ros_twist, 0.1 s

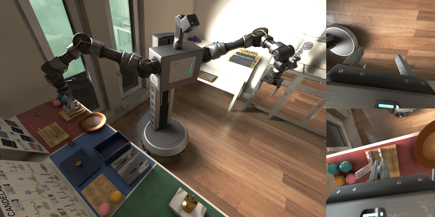R -157 -738 119, -8 19 -98, 93 37 0, 5. L 514 488 234, 0 0 -100, 98 22 0, 90. Camera 891 -631 833, -62 40 -67, 50 86 5

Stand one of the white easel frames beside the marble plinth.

right_twist: {linear: {x: 0.014, y: 0.002, z: 0.100}, angular: {x: 0.00, y: 0.00, z: 0.00}}
right_gripper: {position: 0.000}
left_twist: {linear: {x: 0.000, y: 0.000, z: 0.000}, angular: {x: 0.00, y: 0.00, z: 0.00}}
left_gripper: {position: 0.090}
